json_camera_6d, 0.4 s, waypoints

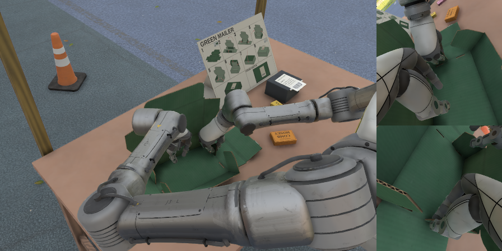R 92 87 1247, 13 50 86, -92 38 -8, 0, tips 17 40 134, 18 53 135, 7 49 68, -11 47 60. L -28 101 1116, -2 76 65, -67 48 -57, 13, tips 15 -30 134, 16 -71 135, 7 -47 81, -11 -43 71. Base. Camera 938, 0 -74 -67
{"right": {"position": [0.092, 0.087, 1.247], "rotation": [0.368, 0.779, -0.508, -0.921, 0.380, -0.085], "gripper": 0.000, "thumb": [0.017, 0.040, 0.134], "index": [0.018, 0.053, 0.135], "middle": [0.007, 0.049, 0.068], "ring": [-0.011, 0.047, 0.060]}, "left": {"position": [-0.028, 0.101, 1.116], "rotation": [0.744, 0.450, -0.494, -0.668, 0.476, -0.572], "gripper": 0.013, "thumb": [0.015, -0.030, 0.134], "index": [0.016, -0.071, 0.135], "middle": [0.007, -0.047, 0.081], "ring": [-0.011, -0.043, 0.071]}, "base": [0.000, 0.000, 0.000]}

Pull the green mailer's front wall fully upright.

{"right": {"position": [0.092, 0.090, 1.251], "rotation": [0.368, 0.777, -0.511, -0.920, 0.385, -0.078], "gripper": 0.000, "thumb": [0.021, 0.064, 0.125], "index": [0.022, 0.035, 0.127], "middle": [0.007, 0.048, 0.068], "ring": [-0.011, 0.046, 0.060]}, "left": {"position": [-0.069, 0.161, 1.052], "rotation": [0.710, 0.471, -0.524, -0.685, 0.286, -0.670], "gripper": 0.014, "thumb": [0.015, -0.029, 0.134], "index": [0.016, -0.072, 0.135], "middle": [0.006, -0.047, 0.080], "ring": [-0.011, -0.043, 0.070]}, "base": [0.000, 0.000, 0.000]}
